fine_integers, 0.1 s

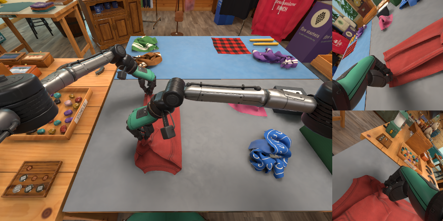R 375 83 69, 0 0 -100, -1 100 0, 0, tips 15 36 123, 21 48 125, 4 46 125, -13 47 122, -28 49 109. L 636 82 42, 1 -1 -100, -18 98 -1, 0, tips 17 -41 125, 23 -54 127, 3 -46 124, -12 -47 122, -27 -49 109. Base. Head 0 43. Camera 134 0 498, 65 0 -76, 0 -100 0
37548,8262,6856,199,-31396,-7,0,1502,3570,12339,2144,4785,12487,434,4617,12513,-1272,4711,12177,-2788,4903,10917,63612,8249,4247,-2856,31239,-98,0,1675,-4103,12458,2256,-5351,12662,301,-4568,12364,-1215,-4691,12194,-2724,-4888,10910,0,0,0,-10,7492

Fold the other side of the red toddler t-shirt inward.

37574,7566,6019,193,-31406,-30,0,2087,7465,10225,1798,2515,11252,524,3457,11798,-1271,4783,12175,-2775,4980,10916,63535,8052,3904,-2851,31246,-83,0,2114,-8330,9844,1740,-2412,11144,496,-3827,11873,-1215,-4721,12195,-2710,-4917,10908,5,-3,0,-16,7492
